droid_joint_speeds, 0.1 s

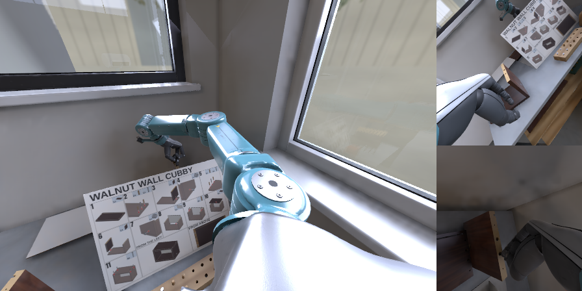R joints 103 64 -102 64 72 -108 97, 432 -585 951, -28 25 -93, -32 -94 -16, 0, tips 21 44 80, 18 43 123, 6 44 74. L joints 60 39 -38 121 71 -88 5, 449 123 995, -1 0 -100, -54 84 1, 7, tips 15 -31 124, 16 -63 126, 7 -44 75. Torso joints 280. Base. Head -75 29. Camera 102 -87 1361, 22 -85 -48, -97 -26 0

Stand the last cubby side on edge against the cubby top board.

[0.00, -0.02, -0.01, 0.02, -0.03, -0.03, 0.05, 1.00, 0.000, 0.000, 0.000, -0.006, 0.013, 0.006, 0.000, 0.000, 0.000, 0.00, 0.00, 0.00, 0.00, 0.00, 0.00, 0.00, 0.93, 0.000, 0.000, 0.000, 0.000, 0.000, 0.000, 0.000, 0.000, 0.000, 0.000, 0.000, 0.000, 0.00, 0.00, 0.00]
